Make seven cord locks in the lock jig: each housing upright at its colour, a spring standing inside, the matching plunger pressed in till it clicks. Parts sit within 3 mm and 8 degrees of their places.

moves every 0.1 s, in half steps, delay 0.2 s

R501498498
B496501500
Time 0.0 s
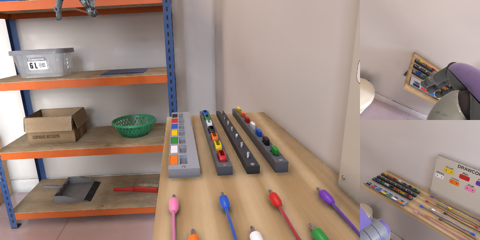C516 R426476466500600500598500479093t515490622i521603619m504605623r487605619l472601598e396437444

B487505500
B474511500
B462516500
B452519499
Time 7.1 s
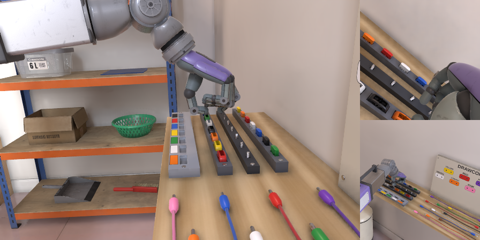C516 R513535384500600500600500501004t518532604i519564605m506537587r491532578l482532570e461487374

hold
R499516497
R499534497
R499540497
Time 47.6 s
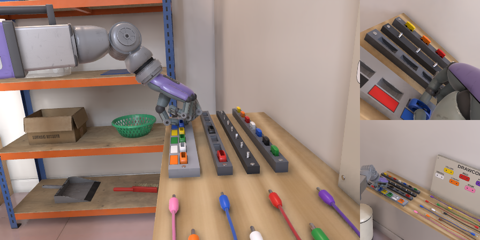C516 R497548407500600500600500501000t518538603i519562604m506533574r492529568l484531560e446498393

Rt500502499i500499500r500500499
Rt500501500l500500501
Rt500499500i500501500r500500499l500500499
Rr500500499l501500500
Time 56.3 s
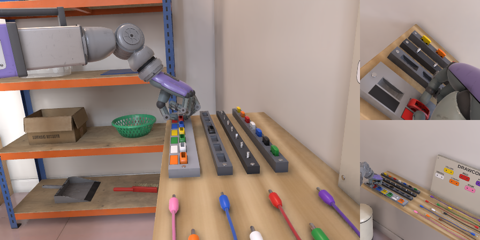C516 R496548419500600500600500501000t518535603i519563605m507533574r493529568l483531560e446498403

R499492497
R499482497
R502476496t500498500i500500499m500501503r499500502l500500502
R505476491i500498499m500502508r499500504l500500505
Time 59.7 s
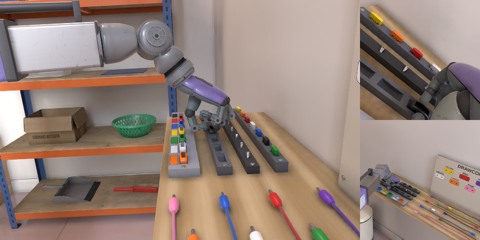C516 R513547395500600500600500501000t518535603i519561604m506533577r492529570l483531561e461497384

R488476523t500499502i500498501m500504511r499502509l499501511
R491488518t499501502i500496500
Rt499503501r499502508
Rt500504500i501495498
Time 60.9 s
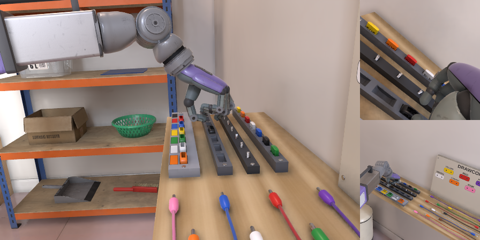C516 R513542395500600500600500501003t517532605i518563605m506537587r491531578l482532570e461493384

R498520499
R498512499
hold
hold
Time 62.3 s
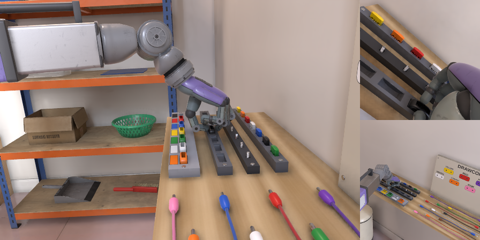C516 R513548395500600500600500501000t517537604i518564605m506537587r491531578l482532570e461498384

hold
Rt500501500
Rt500498499i500498499l501501500
Rt501500498i501496498m500498496r500499496l501500497
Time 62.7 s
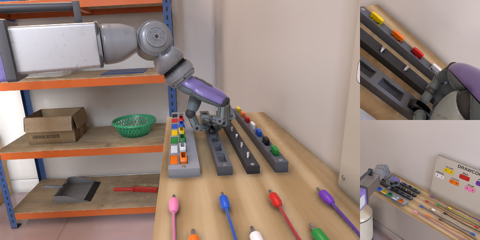C516 R513548395500600500600500501000t517538604i518564605m506537587r491531578l482532570e461498384

Rl502499496
Ri501496498m500498496r500499496
Rm500498496r500499496l501499496
Rt500501500m500498496r500499496l501499496
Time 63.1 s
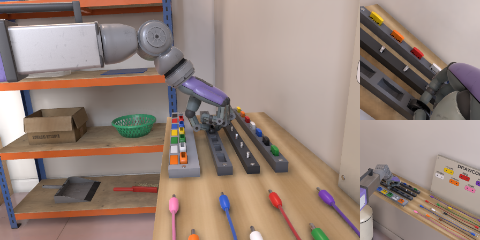C516 R513548395500600500600500501000t518538603i518563604m507535583r491531576l482531567e461498384

Rm500499496r500499496
Rm500499496r500499496l501500497
Rm500499496r500499496
Rm500499496r500499496
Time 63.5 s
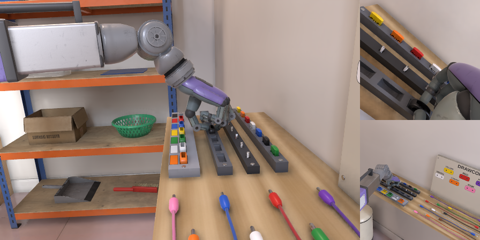C516 R513548395500600500600500501000t518538603i519563604m507533579r491529572l483530563e461498384

Rm500500497l501501499
Ri500497499r500500497
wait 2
Rr500501498
R498492499t500501499
R496482498
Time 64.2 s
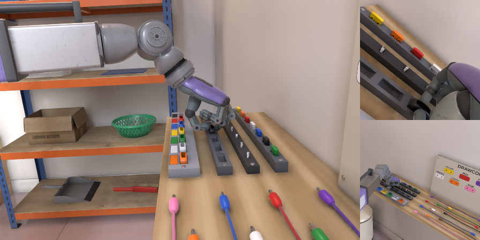C516 R513548396500600500600500501000t518538603i518563604m507533574r492529568l483531560e461498384

R496470503t500502499r500500498
R494464508
R482468534
R469478563i500498499
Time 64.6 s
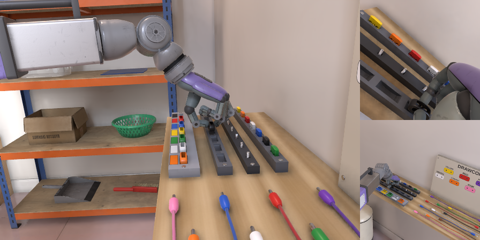C516 R513545396500600500600500501000t518538603i518562604m507533574r492529568l483531559e461496384

R459488587
R456494594t500503499
R454498598
R454498598
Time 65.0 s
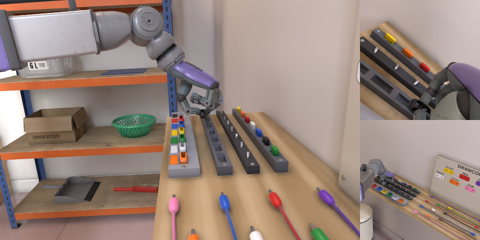C516 R508541406500600500600500501000t518538603i518562604m507533574r492529568l483531559e457492393

R460502585
R468508567
R478516543
R490522520
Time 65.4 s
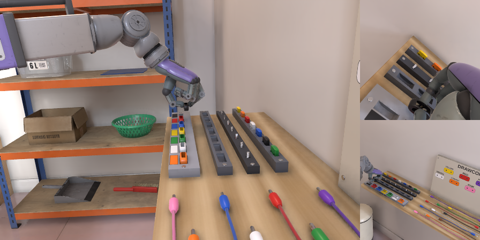C516 R500541423500600500600500501000t518538603i518562604m507533574r492529568l483531559e449492409

R497522505
R500518500
R498514499
R499512497
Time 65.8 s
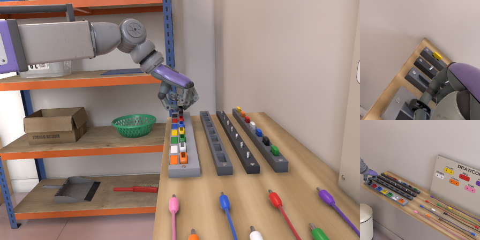C516 R496545431500600500600500501000t518538603i518562604m507533574r492529568l483531559e447495414

hold
R499502497
R498498499
hold
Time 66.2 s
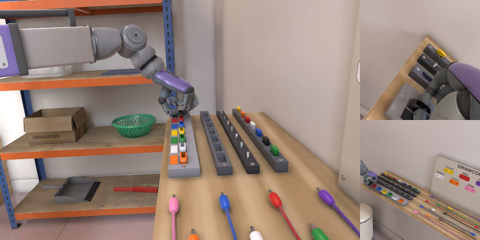C516 R496548431500600500600500501000t518539603i518562604m507533574r492529568l483531559e447498413

hold
Rt500501499i500499500r500500499
Rt500501500i500499500r500500499l500500501
Rt500499500i500501500r499500500l500500499
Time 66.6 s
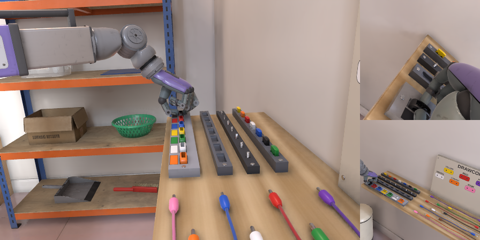C516 R496548431500600500600500501000t518539603i518562604m507533574r492529568l483531559e447498413

Rr499500500l500500499
Rt500498500i500501500r500500499l501500500
Rt500498500i500501500r501500500l500500501
Ri500502500
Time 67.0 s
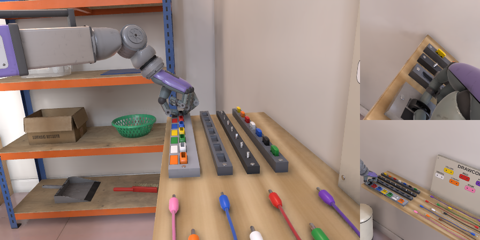C516 R496548431500600500600500501000t518538603i518563604m507533574r492529568l483531559e447498413

Rt500497500i500501500m500500503r500500502l500500502
Rt500496501m500502505r499500503l500500506
Rm500502506l499501505
R498494499m500502506r499501503l499501505
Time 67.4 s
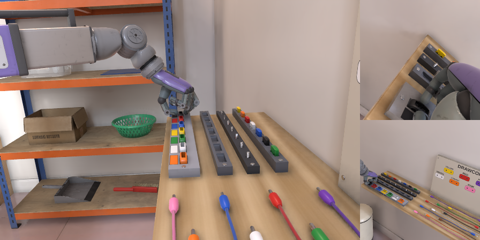C516 R496548431500600500600500501000t518536603i518564604m507533575r492529568l483531560e447498413

R498484499t500499500m500502505r500501503l500501504
R501478498t500499500r500501503
R505476498m500501503r500501503l500501503
R523480499501506503500r500501503
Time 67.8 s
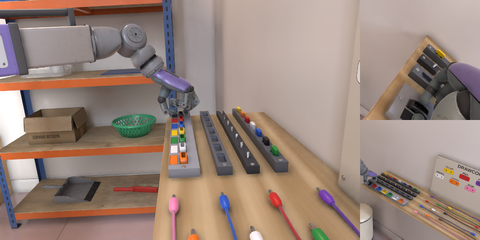C516 R496547431500600500600500501002t518532604i518564604m507535581r491530572l482532565e447497413

R555486499502516513500m499501502r500501503l500501502
R582492498503524520500m499501502l500500503
R598496499504528522500
R598500499504530522500
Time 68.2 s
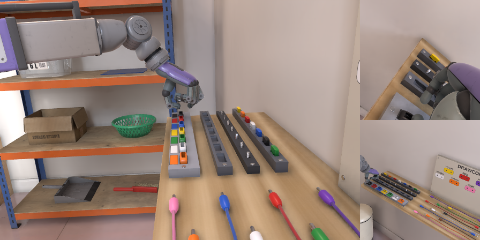C516 R499543431499600500600501498004t518532604i518564604m507536584r492531576l482532568e453493415

R584504499504530522500m500500501
R562506498504528522500
R533506497504528522500
R515504497503524520500
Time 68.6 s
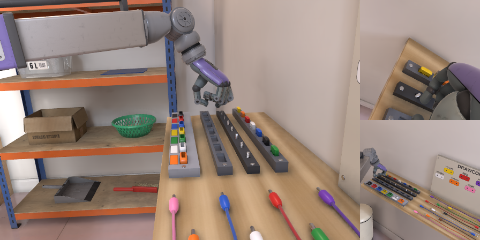C516 R519543432481598506595519477004t518532604i518564604m506537586r492532578l482532570e479490420

hold
hold
hold
hold
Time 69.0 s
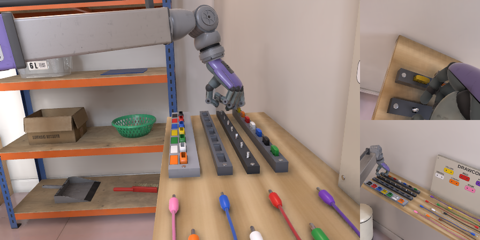C516 R524545432470595511588532464004t518532604i518564604m506536586r492532578l482532570e490489421

Rt500501500
R500500500t500505500i500496500
R500502500
R498506499i500496500
R498506499i501496500
R498506499t500501500
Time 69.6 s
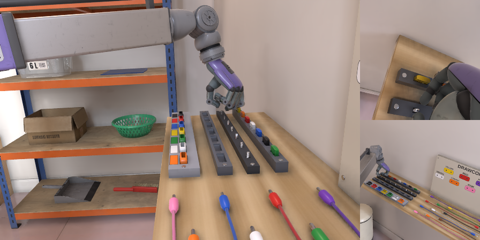C516 R524545432470595511588531464001t518534604i518563604m506536586r492532578l482532570e490490421

Rt500498499i500499499
R498500499t500501498i500496497m500499498r500499497l501500499
Rt500501500i500500499m500500501r500499500l501500501
Rt500501500i500498500m500499500r500500499l501500500
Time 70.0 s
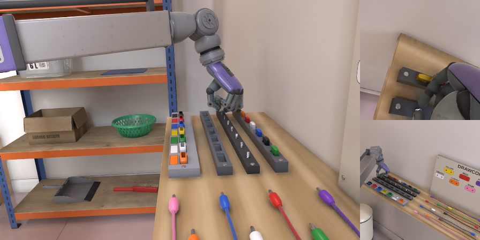C516 R524546432470595511588531464000t518537604i519558604m506536586r492532578l482532570e490491421

Rt500500501i500502501m500500501r500500501l500500501
hold
R499494497
hold
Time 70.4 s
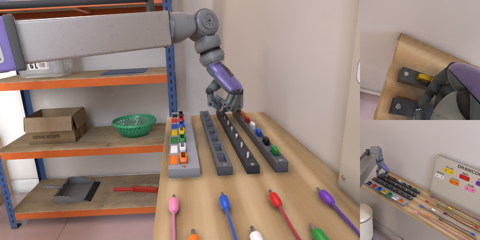C516 R524547432471595511588531464000t518537603i519557603m506536586r492531578l482532570e490491421

R499498497
R499502497
hold
hold
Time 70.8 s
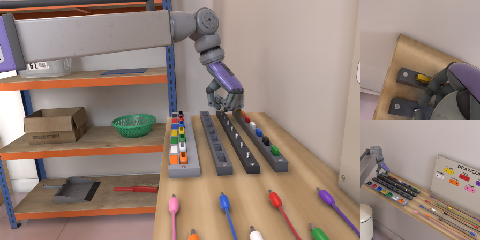C516 R524546432471595511588531464000t518537604i519559604m506536587r492531578l482532570e490491421

hold
Ri499500501
R498498499
R498496499
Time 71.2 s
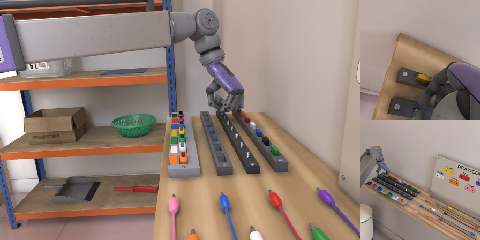C516 R524546432471595511588531464000t518537604i519558603m506536587r492531578l482532570e490491421

hold
R498498499
R498500499
hold
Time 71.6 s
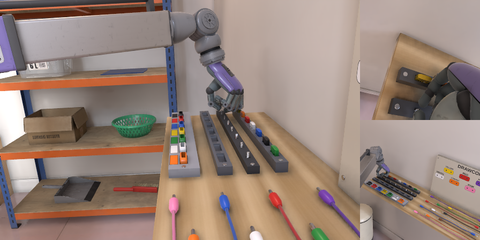C516 R524546432471595511588531464000t518537604i519559604m506536587r492531578l482532570e490491421

Ri500500499
hold
hold
Rt500503500i501497499
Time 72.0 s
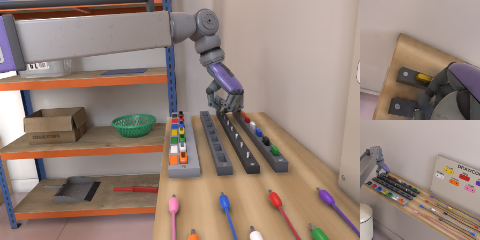C516 R524547432471595511588531464000t518537604i519558604m506536587r492531578l482532570e490491421

Rt500505500i501496499
hold
Ri500496500
Rt500498499i499500500
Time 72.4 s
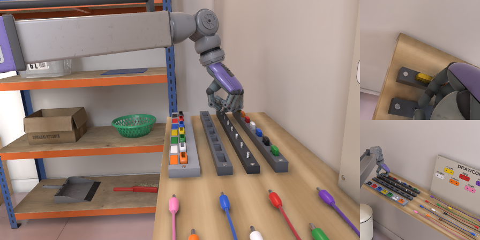C516 R524547432471595511588531464000t518539604i520556603m506536587r492531578l482532570e490491421

Rm500500498r500499497l501500499
Rt500500499i500499499m500499497r500499496l501500498
Rm500499496l501500497
Rr500499497
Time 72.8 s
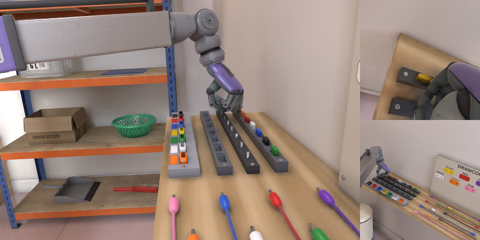C516 R524547432471595511588531464000t518540603i519555603m506536586r492531578l482532570e490491421

Rm500499498r500500497
Rl501500499
Rt500502499i500499499m500499499
Rm500499498r500499497l501500499
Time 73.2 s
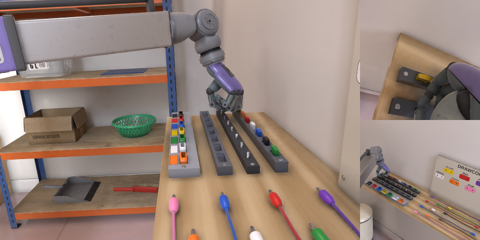C516 R524547432471595511588531464000t518540603i520554602m506535582r492530575l482532567e490491421

Rm500500497l501500498
Rm500500497r500499497
hold
Rr500500498
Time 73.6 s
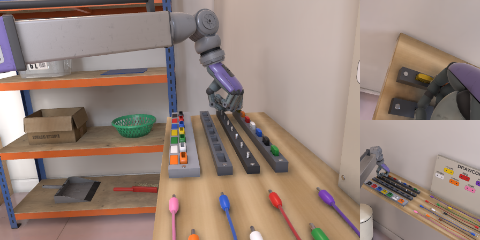C516 R524547432471595511588531464000t517540603i520553602m506534580r492530572l483532565e490491421

hold
R498494499
R498490499
R498490499
hold
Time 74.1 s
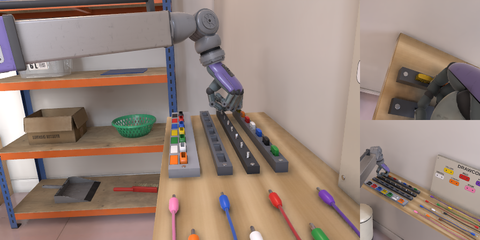C516 R524546432471595511588531464000t517540603i520553602m506534579r492530571l483531564e490491421

hold
hold
hold
R498494499
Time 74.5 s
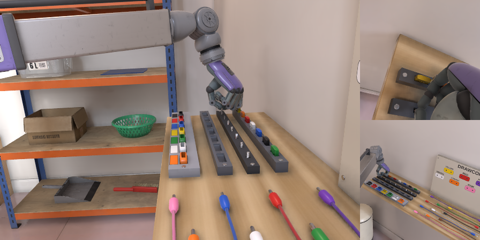C516 R524546432471595511588531464000t517540603i520553602m506534579r492530571l483531564e490490421

R498490499
R494484499
R483480498500498500500
R457476496501488503500
R426476495501478507500
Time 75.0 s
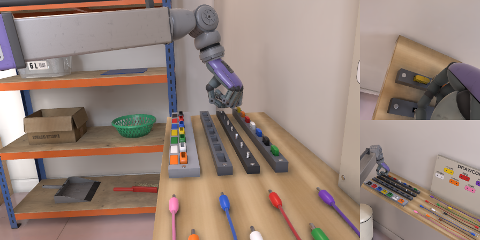C516 R523544432471595511588531464000t517540603i520553602m506534579r492530571l483531564e490489421

R406484494501472507500
R399492495501470507500
R408500495500468509500
R426502495500470509500
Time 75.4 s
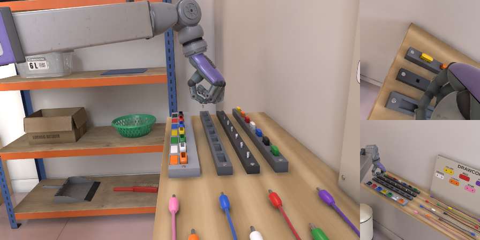C516 R509541431466594507591535477000t517540603i520553602m506534579r492530571l483531564e480486419

R456502497499480506500
hold
hold
hold
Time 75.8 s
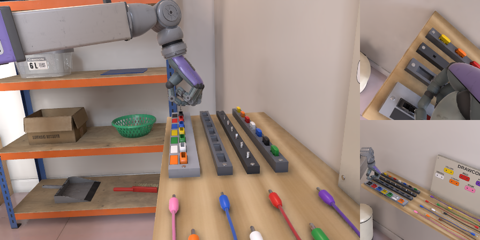C516 R496541430461592500592538492000t517540603i520553602m506534579r492530571l483531564e468486416

hold
R498504499
R498508499
R499508497
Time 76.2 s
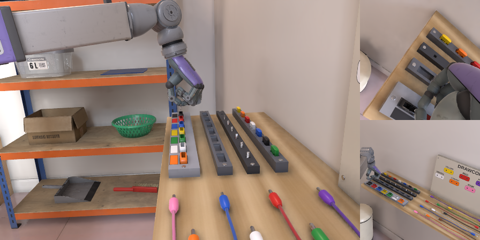C516 R496541430461592500592539492000t517540603i520553602m506534579r492530571l483531564e468486416

R500506496
R499502493
R497500492
hold
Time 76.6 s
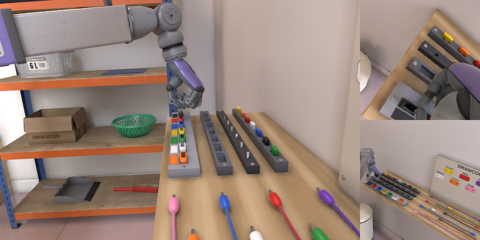C516 R496543430461592500592539492000t517540603i520553602m506534579r492530571l483531564e468488416

hold
hold
R499498506
R498500512
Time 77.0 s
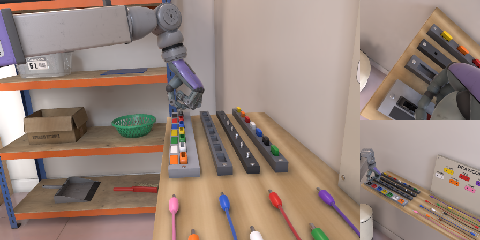C516 R496543429461592500592539492000t517540603i520553602m506534579r492530571l483531564e468488415

R498502512
R499506506
R499506502
R500506500
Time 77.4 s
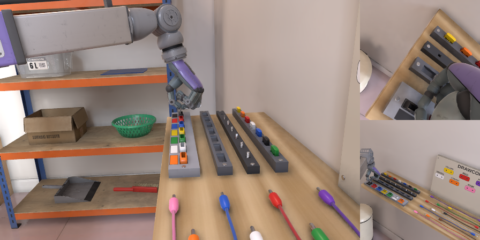C516 R496544431461592500592539492000t517540603i520553602m506534579r492530571l483531564e468488417

hold
hold
R498498499
hold
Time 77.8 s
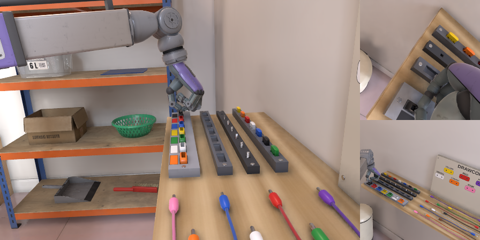C516 R496545431461592500592539492000t517540603i520553602m506534579r492530571l483531564e468490417

hold
Rt500501500i500499500
Rt499500500i500501500r500500501l499500500
Rt500498500i500502501m500500501l500500501
Rt500497501i499504501m500501503r499501503l500500502
Rl500501502
Ri499503501m500501503r499501503l500501502
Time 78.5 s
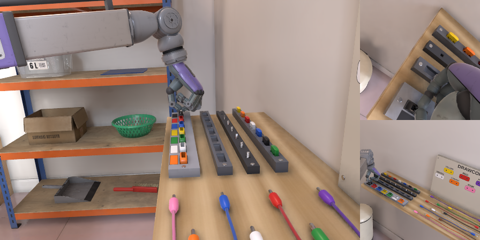C516 R496545431461592500592539492000t517540603i520554602m506534579r492530572l482531564e468490417

R502494496m500501503r500501503l500501502
R505486496m500501503l500501502
R525484486500508500500m500501503r500500502l500500502
R554486474500522500500r500500502l500500504
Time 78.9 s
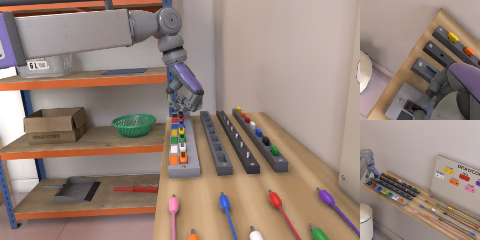C516 R496545431461592500592539492000t517538604i519558603m506535583r491531575l482532566e468489417

R581492461500534500500m500500502
R596496455500540500500
R594502454500542500500
R578506462501542498500
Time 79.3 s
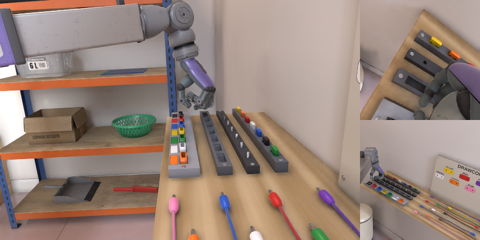C516 R504543428461592504591539484000t517537604i519558603m506536585r491531578l482532569e477487415

R554508474501532498500
R529512483
R511512492
R501512498498500499500
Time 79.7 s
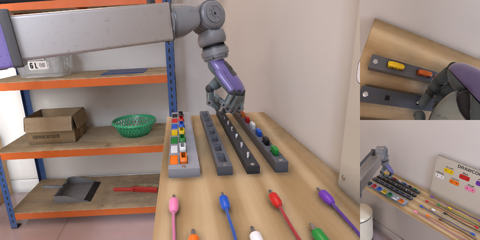C516 R522544421464592516582539458000t517537604i519558603m506536586r492531578l482532570e493488411

R498506499
hold
hold
hold
